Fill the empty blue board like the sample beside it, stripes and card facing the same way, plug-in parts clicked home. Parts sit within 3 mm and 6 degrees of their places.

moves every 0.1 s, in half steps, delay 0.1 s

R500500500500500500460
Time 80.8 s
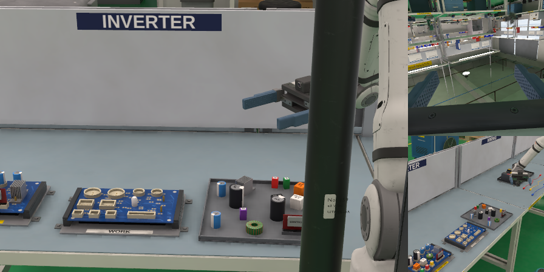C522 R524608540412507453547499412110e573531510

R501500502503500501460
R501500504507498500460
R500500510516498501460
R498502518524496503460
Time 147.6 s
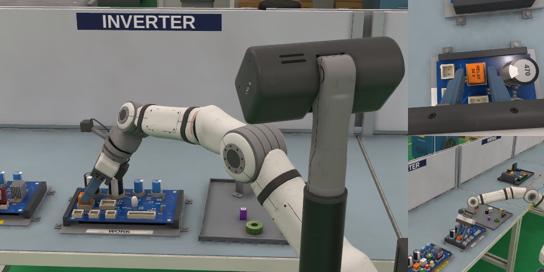C522 R429681596446584503505500600029e520620524

hold
hold
R507490500
R517476500
R540454499
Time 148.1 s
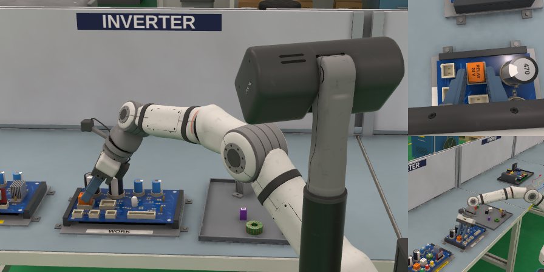C522 R430680596446584503505500600028e521619524

R562444498500502500500
R589450499500506500500
R606468502499510498504
R617488504499512498500
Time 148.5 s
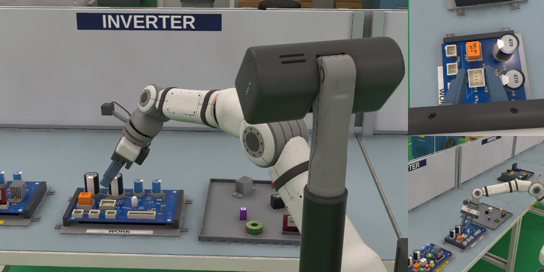C522 R444671596445584505508500600028e529610520

R619500503499514498500
R620506502499516498500
R620508505499516498500
R620508505499516498500
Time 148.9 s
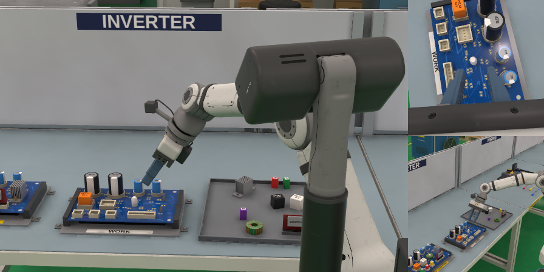C522 R468670597447584510518500598032e542599513

R619508503499516498500
R619508503501516497500
R620508505501516497500
R620508505499516498500
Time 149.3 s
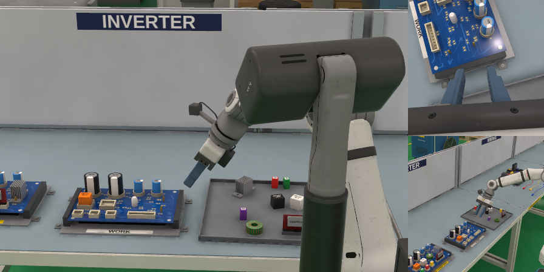C522 R493672598449584515529500596032e553593507

R619508503499516498500
R619508503499516498500
R619508503499516498500
R620508505499516498500
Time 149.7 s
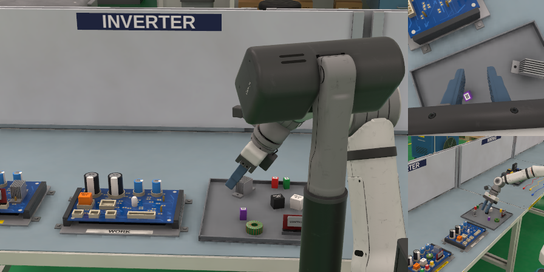C522 R517674599451585521540501592032e562589502

R620508505499516498500
R620510505501516497500
R619510503502514499500
R608518506500510500500
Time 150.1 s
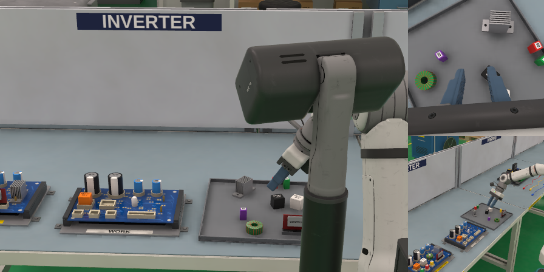C522 R542676599454585526550501587032e570588499

R593524509499506498500
R554532511499504498500
R518528509
R499518506
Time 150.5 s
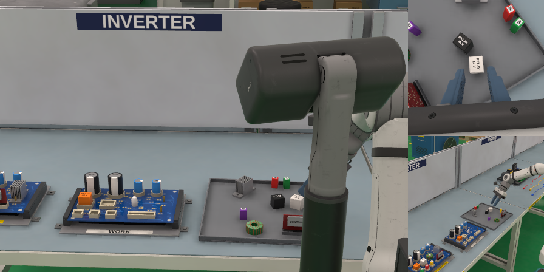C522 R558681601455585528554501584032e575589501

hold
hold
R500500500
hold
R498504501
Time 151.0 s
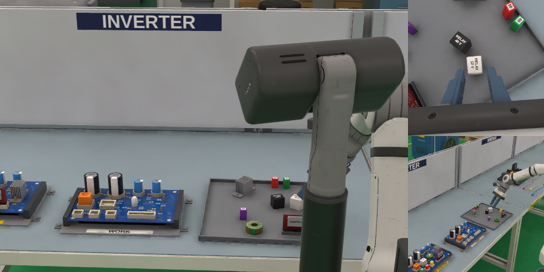C522 R557682602455585528554501584032e575589503

R494508502
R488516504
R485524506
R484528509501500497500
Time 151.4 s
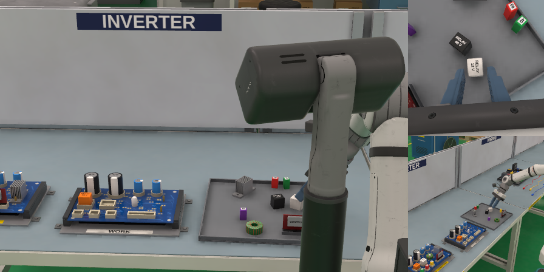C522 R556684602455585528554501584032e575590504

R487522506
R492512503
hold
hold
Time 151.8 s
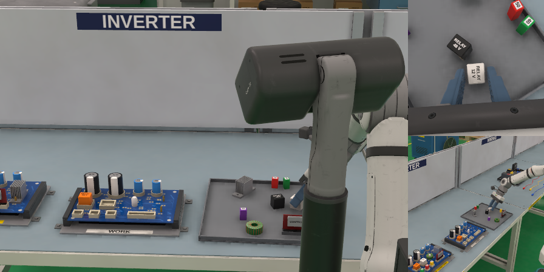C522 R554688603456586528554500584032e574591507

R500498500500500500468
hold
R500500500
hold
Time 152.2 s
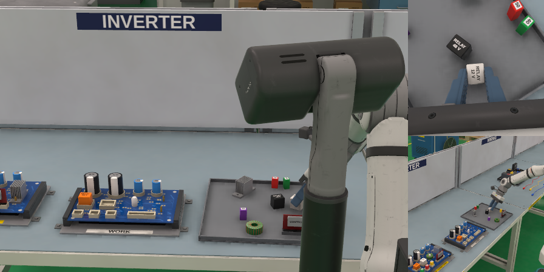C522 R554688603456586528554500584024e574591507

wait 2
R500488500
R498474501
R493448500
R481432496500498500500
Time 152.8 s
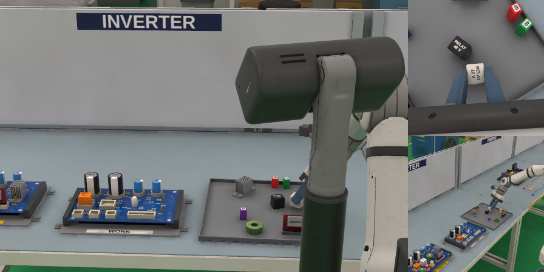C522 R554686603456586528554500584023e574591506

R449432496500494500500
R416450495500490500500
R396472494500488500500
R389488491501486502500
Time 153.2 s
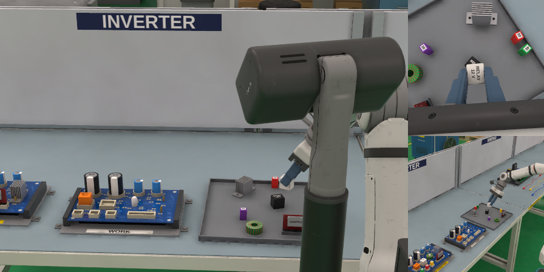C522 R544674603456586526551500586023e571588501

R388498492499484503500
R388500492498484501500
R389500491500484500500
R389498491501484502500
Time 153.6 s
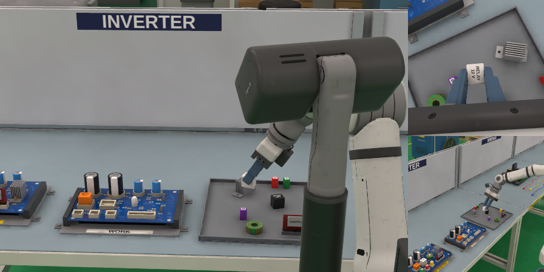C522 R521672601453586521541500591023e564589503

R389500494501484502500
R389500494500484500500
R389500491500482500500
R389498491499484503500
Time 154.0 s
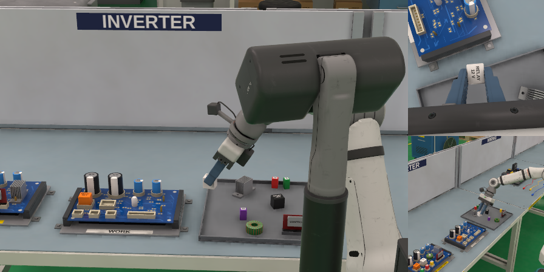C522 R498673600451586516531500595023e556592507

R389498491499484503500
R389500491500484500500
R389500491500484500500
R389500494501484502500
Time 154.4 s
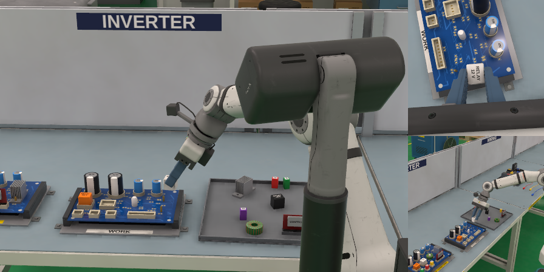C522 R476673598449586510519500598023e546597512

R391502493501484502500
R392504492500486500500
R402514492500490500500
R416524495501494502500
